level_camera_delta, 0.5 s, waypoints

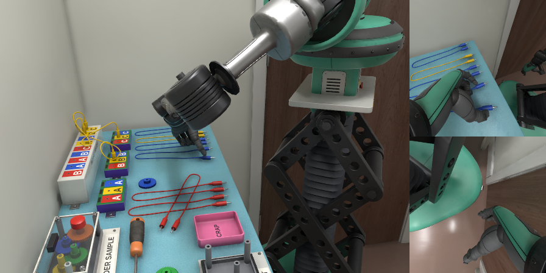R 457 869 1138, 64 73 -24, -63 68 37, 96, tips 15 -12 123, 21 106 124, 4 106 125, -13 107 122, -28 104 102. L -24 496 979, 47 87 -12, 14 -21 -97, 47, tips 15 -4 123, 15 -89 124, 7 -44 74, -10 -40 66, -22 -39 59. Base. Camera 1319, -1 42 91, 100 3 0

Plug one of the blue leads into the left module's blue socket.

Rt500500500i500500500m500500500r500500500 L502510510500500500489t500493488i500509486m500500500r500500499l500500500
